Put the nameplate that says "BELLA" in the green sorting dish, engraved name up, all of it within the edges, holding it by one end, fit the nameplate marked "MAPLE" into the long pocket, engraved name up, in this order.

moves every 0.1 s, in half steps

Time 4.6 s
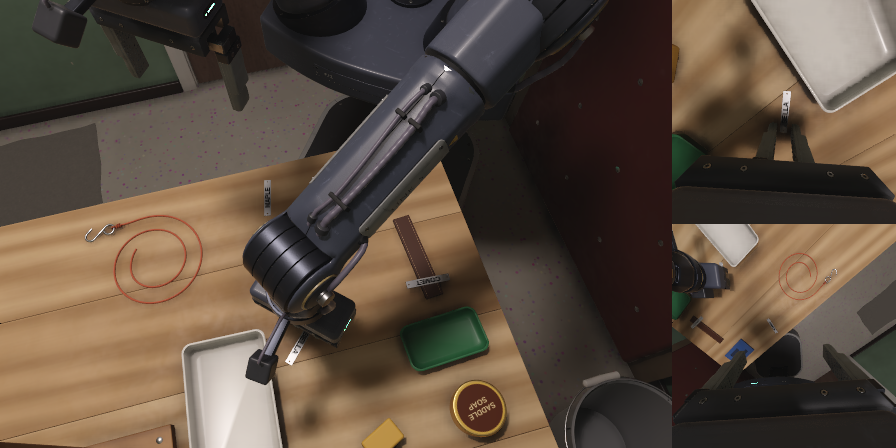C565 R462603342500600500408500539110e457542420 L490664294500600500413500549019e543573342

L502504501
L501498502
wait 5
L502498501500500500480
L502500501
hold
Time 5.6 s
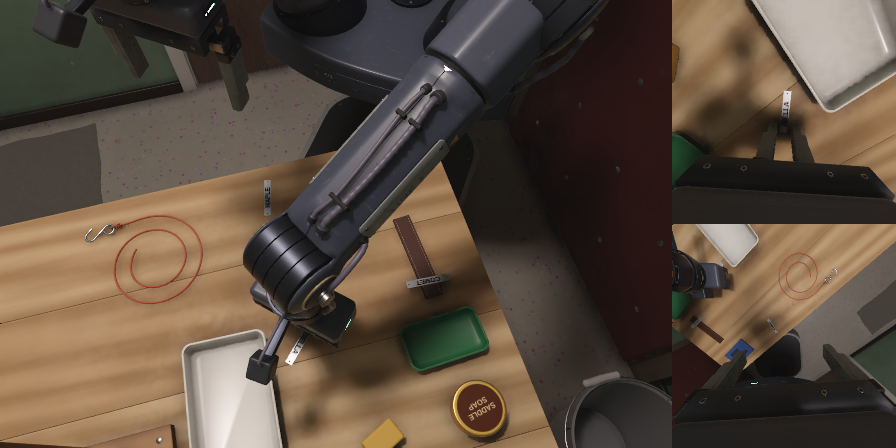C565 R462603342500600500408500539110e457542420 L490664294500600500413500549017e543573342

hold
hold
hold
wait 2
L509478502
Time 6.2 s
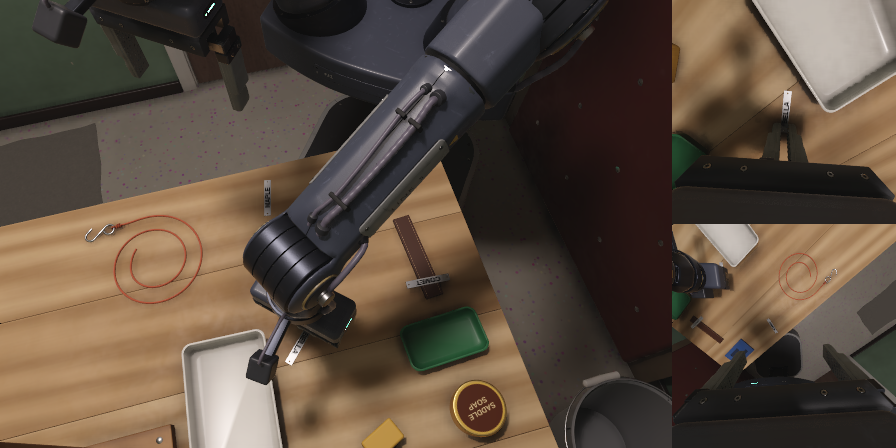C565 R462603342500600500408500539110e457542420 L491664294501600500413500549009e543573342

L523454500498502501500
L555440497499512502500
L588442496500524500500
L610458492502540499500
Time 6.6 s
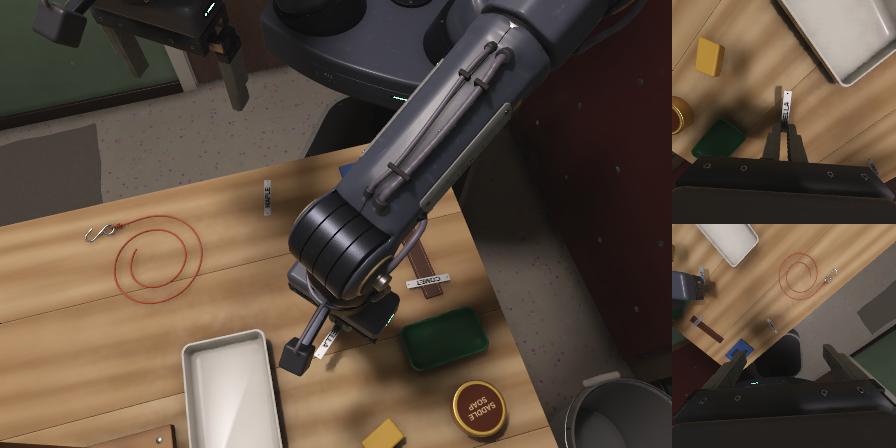C565 R462603342500600500408500539110e457542420 L504652293500600499420500560009e553565345

L616474492502552499500
L621494493500556500500
L617506494500556500500
L604522494499552498500
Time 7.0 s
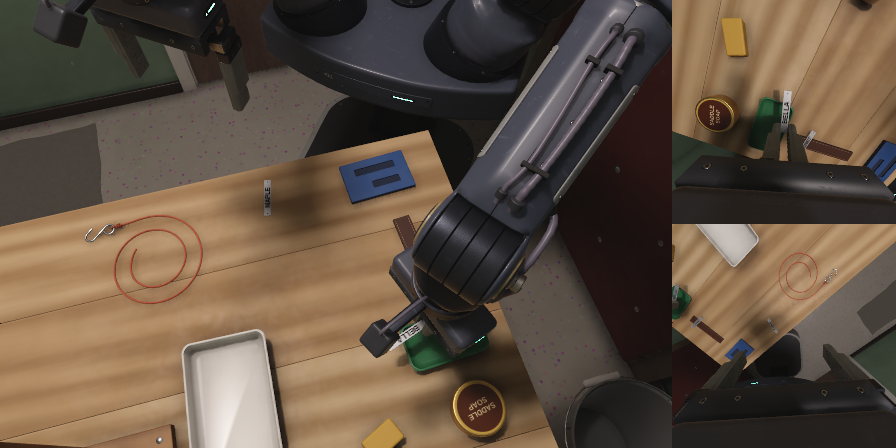C565 R462603342500600500408500539110e457542420 L529652291500600500450500586009e571560347

L583532493500546500500
L553536498500534500500
L527530501500522500500
L507516502499512498500
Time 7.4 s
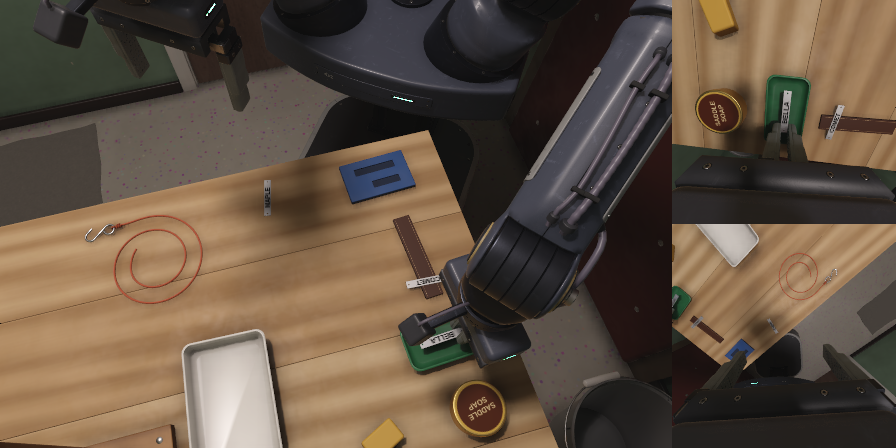C565 R462603342500600500408500539110e457542420 L539659290500600500470500595009e579561346

hold
hold
hold
L501502502
L499506502
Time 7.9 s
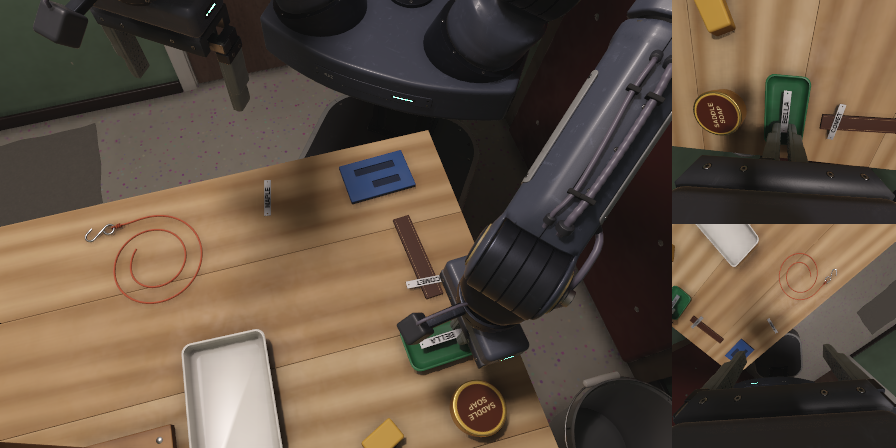C565 R462603342500600500408500539110e457542420 L539659290501600500471500596009e578562345

L499508502
L499508502
L499508502
L499510502
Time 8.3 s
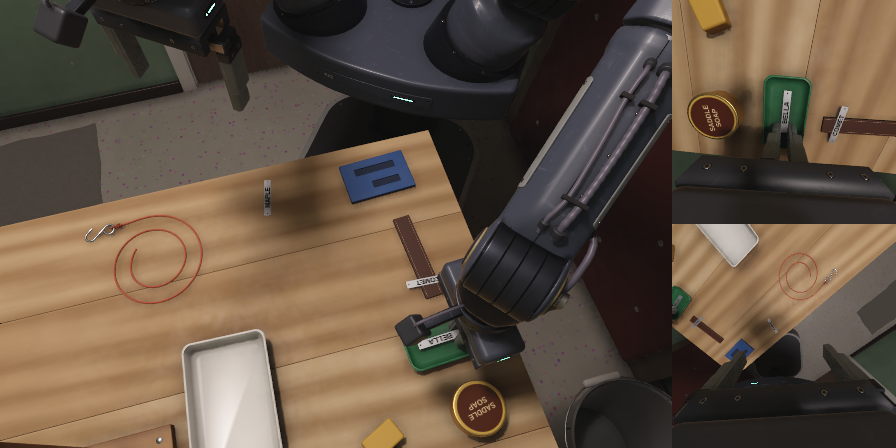C565 R462603342500600500408500539110e457542420 L539662290501600500471500596009e578563345

L501508502
L501506502
hold
L501502502
L501504502
L501498502
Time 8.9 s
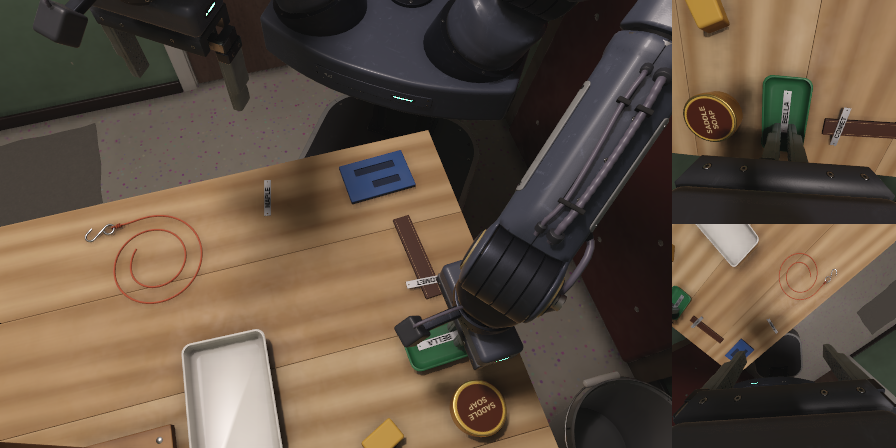C565 R462602342500600500408500539110e457542420 L539663290501600500471500596009e578563344

hold
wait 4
L499498502500500500510
L499498502500500500506
hold
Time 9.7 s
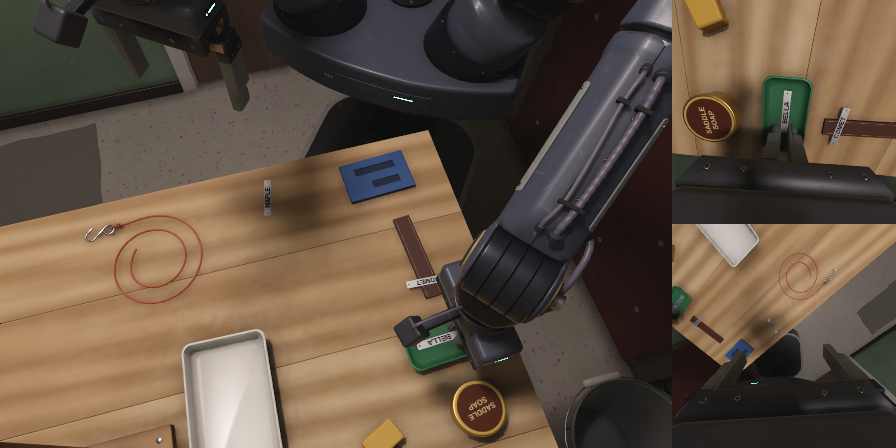C565 R462603342500600500408500539110e457542420 L538663290501600500471500596014e578563344

hold
hold
hold
hold
hold
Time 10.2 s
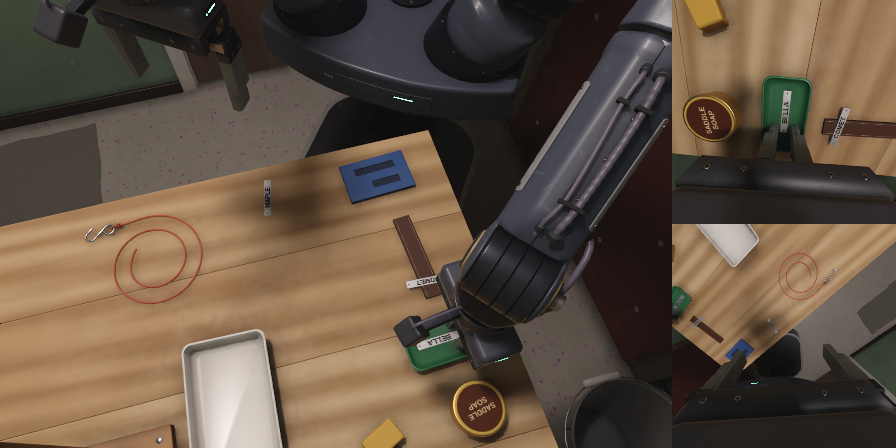C565 R462603342500600500408500539110e457542420 L538663290501600500471500596015e578563344

hold
hold
R508522498500494500460 L501474502
R517548493500488500460 L502444501500500500540
R526578491500482500460 L506410500498500501540
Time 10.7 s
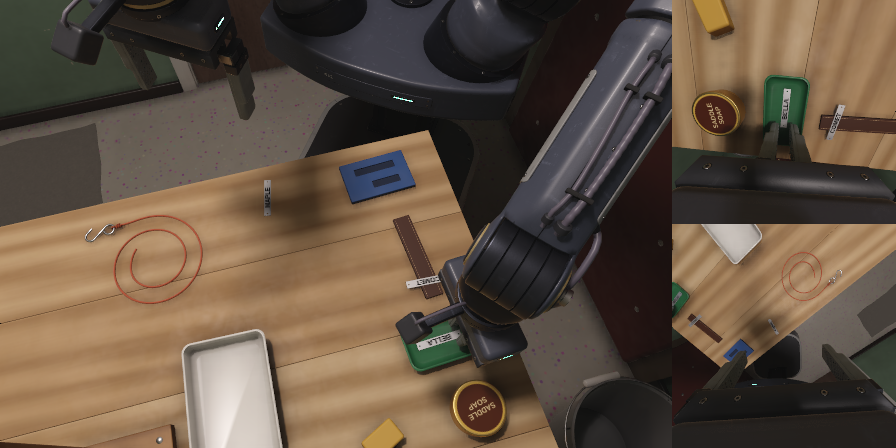C565 R464608341500600500406500535100e457542419 L539657290501600500471500596015e579561346

R532600487500476500460 L510392499500500500540
R532612487500474500460 L514392498501500502540
R529614486498474501460 L518408497501500502540
R526614489498474501461 L518434497500500500527
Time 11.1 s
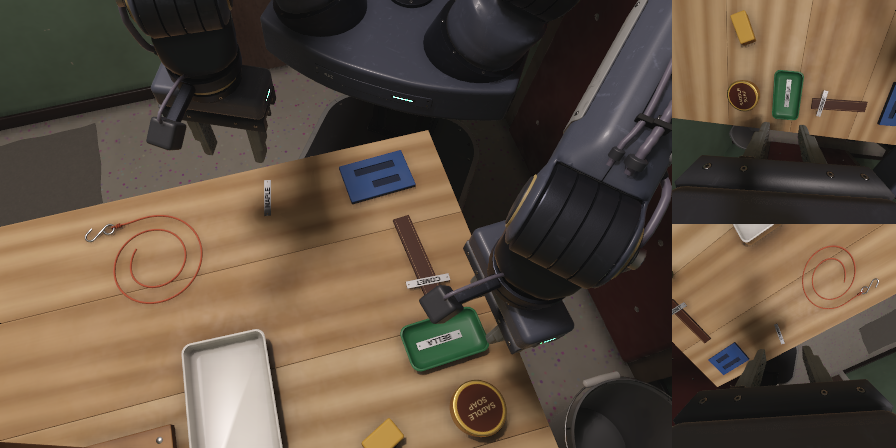C565 R470631338500600501401499517044e457546410 L542636289500600500471500596048e582555353

R523612492499474498500 L512456499
R515604494499476498500 L506478500
R510592497498480501500 L502492501
R506564500498486501500
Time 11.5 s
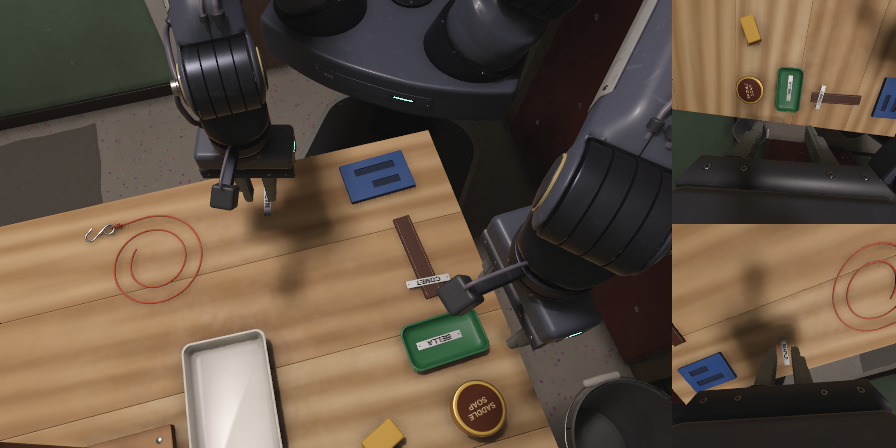C565 R474653336500600500400500500020e458552400 L543630289500600500471500596060e583554355

R502542501500490500500
R498518501
R499504502
hold
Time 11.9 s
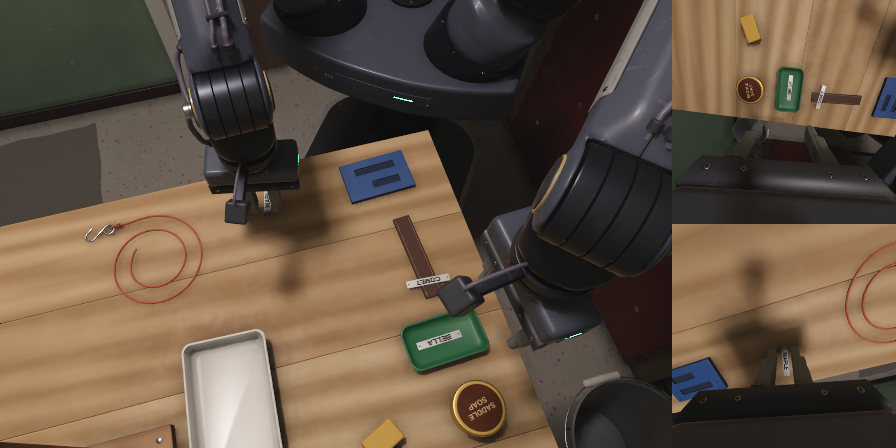C565 R474659336500600501400500495020e457554397 L543630289500600500471500596060e583554355

R501498502
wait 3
R499498504
hold
hold
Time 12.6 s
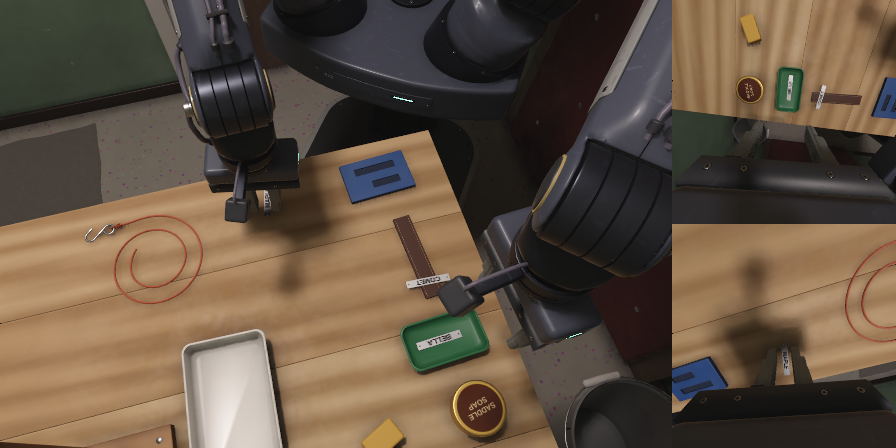C565 R474659336500600500400500495020e457554397 L543630289500600500471500596060e582554355

hold
R501500502
R501504502
R500508500
R498510501
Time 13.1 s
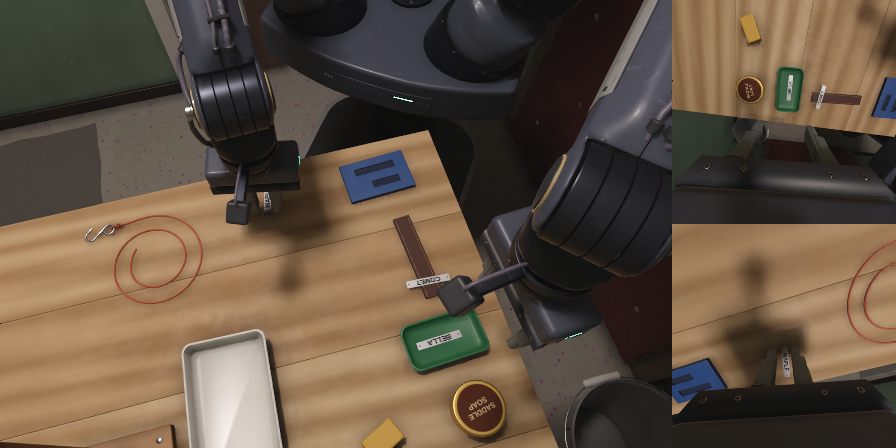C565 R474660336500600501400500495020e457554397 L543630289500600500471500596060e582554355

R499510502
R501510502
R501510502
R501510502
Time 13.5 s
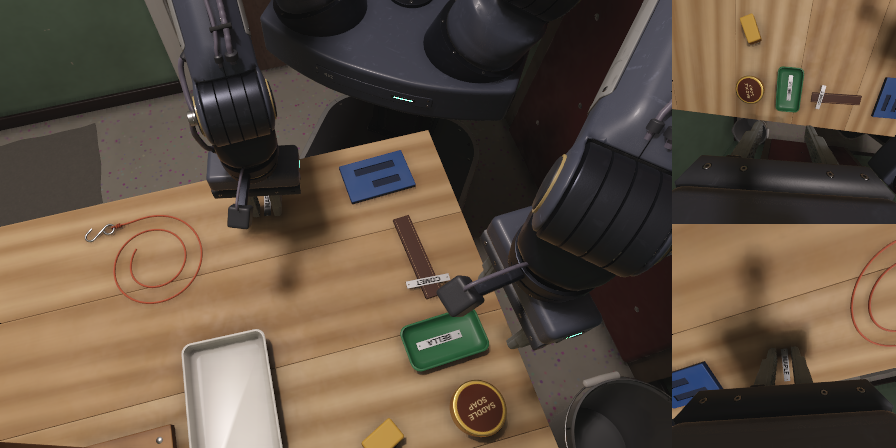C565 R474662336500600501400500495020e458555395 L543630289500600500471500596060e582554355

R501508502
R501506502
R499504502
R499504502
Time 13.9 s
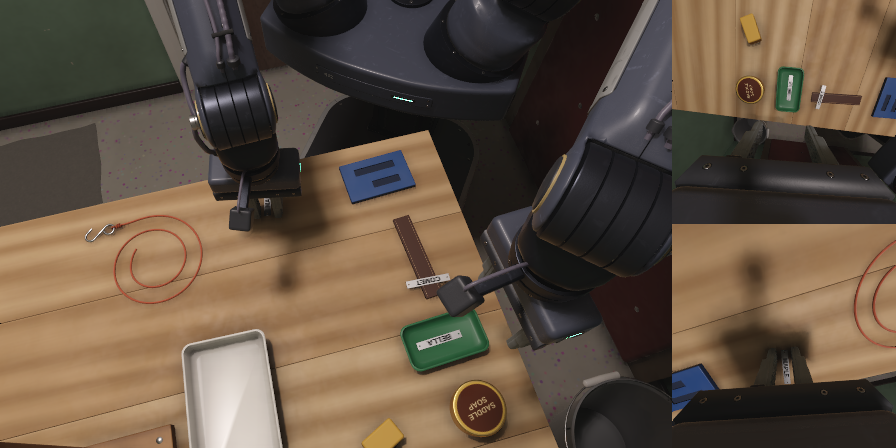C565 R474664336500600501400500495020e458556395 L543630289500600500471500596060e582554355

hold
R501498502
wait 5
R500500500498500501480
hold
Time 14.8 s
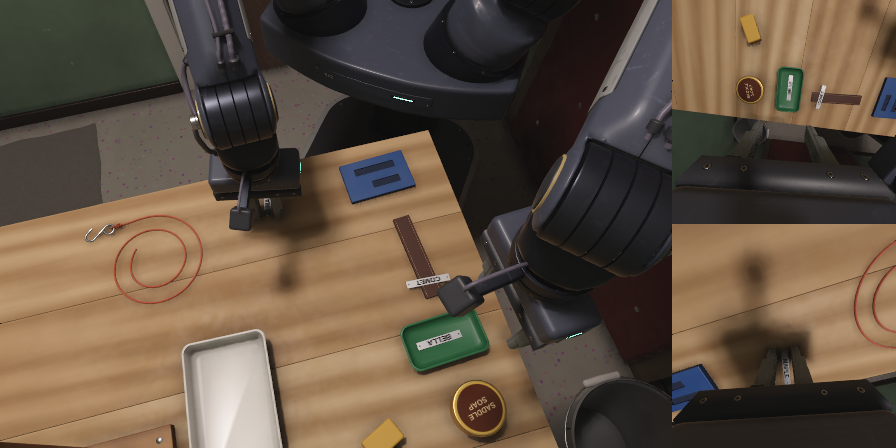C565 R474664336500600500400500495020e458556395 L543630289500600500471500596060e582554355

hold
hold
hold
hold
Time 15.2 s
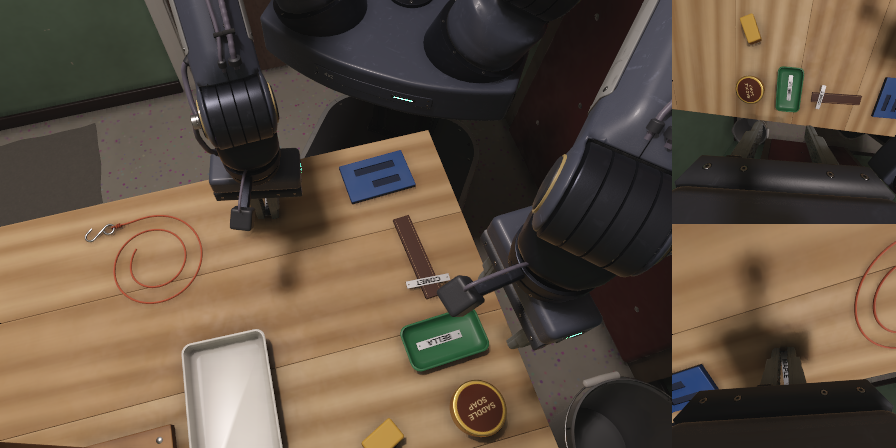C565 R475664336500600500400500495009e458556395 L543630289500600500471500596060e582554355

R499500502
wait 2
R501486504
R505472505500502500500
R520458511499512498500
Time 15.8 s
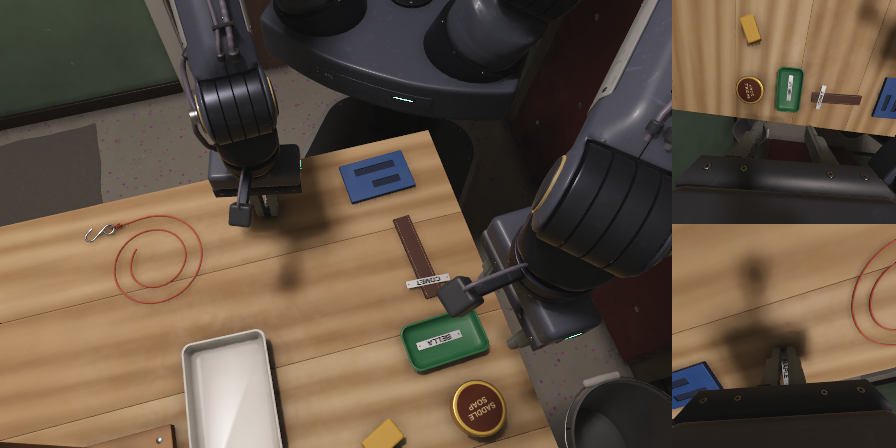C565 R475661336500600500400500496009e458554396 L543630289500600500471500596060e582554355

R534454517500526500500
R546458522498544501500
R553468527498558501500
R558478527498564501500
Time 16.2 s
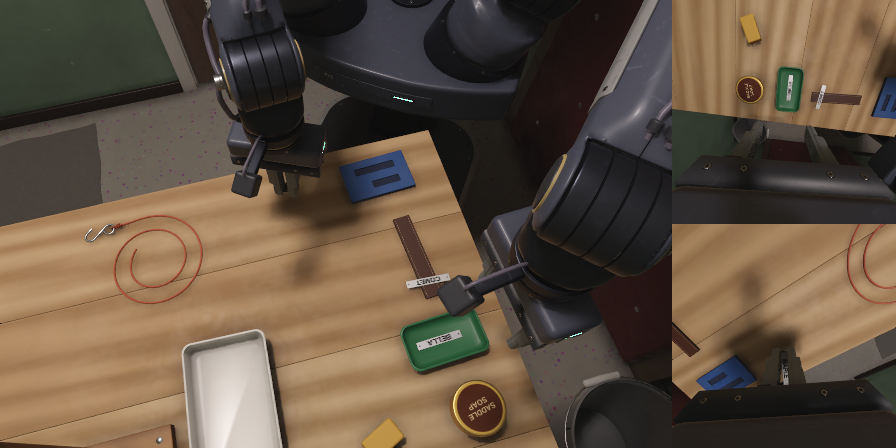C565 R484653340500600499403500525009e464549402 L543630289500600500471500596060e582554355

R560486529498564501500
R561494531498564501500
R561502531498564501500
R560510529498564501500
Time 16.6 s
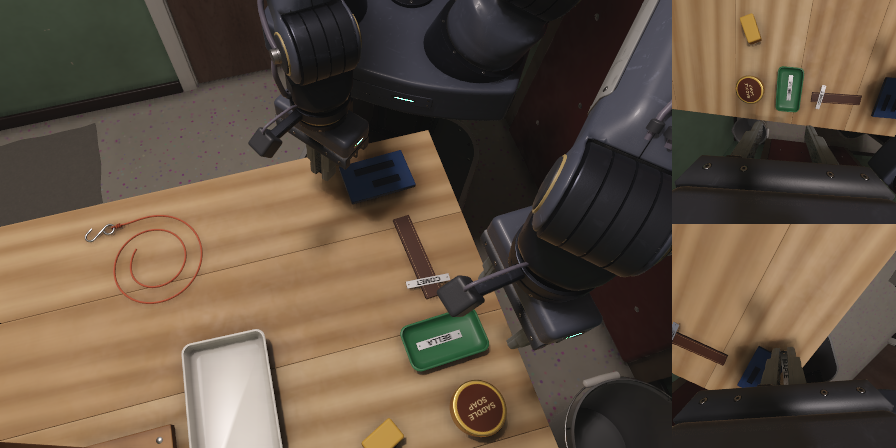C565 R497652346498600498425500566009e474545405 L543630289500600500471500596060e582554355

R558518529498566501500
R546526522498560501500
R532530518500550500500
R520528511500538500500
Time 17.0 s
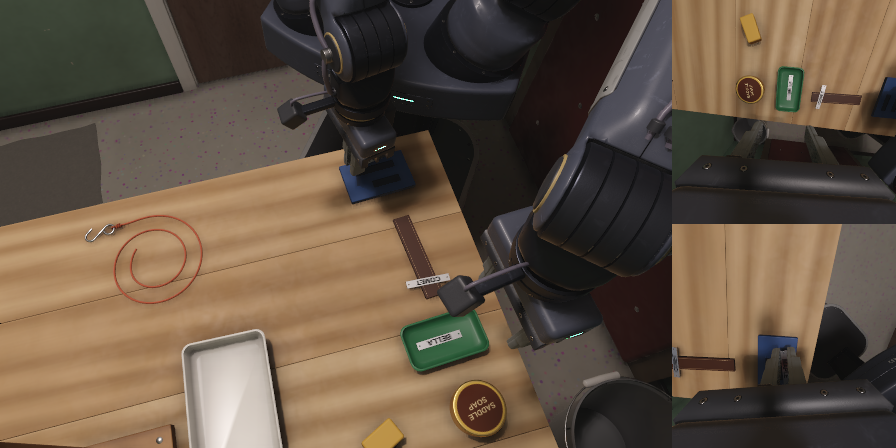C565 R507657351496600499460500592009e486546405 L544630289500600500471500596060e582554355

R508520506500524500500
R501510504498512501500
hold
hold
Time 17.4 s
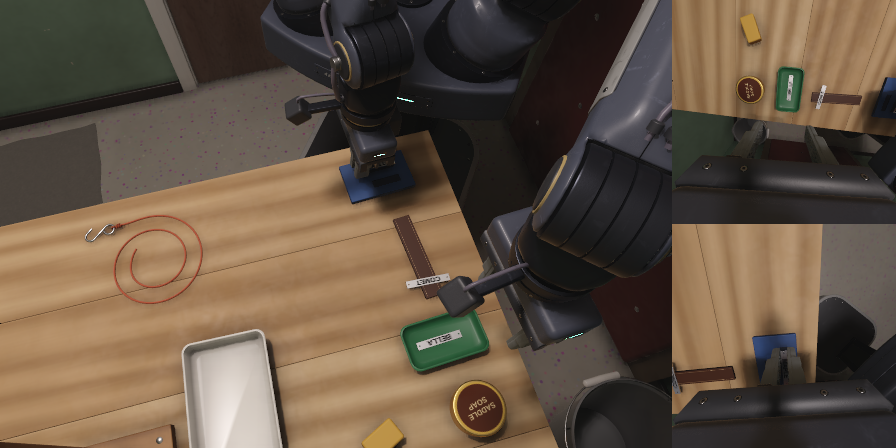C565 R508660351496600498471500596009e489546404 L543630289500600500471500596060e582554355

hold
R498500501
R496502501
R494504502
R496504501
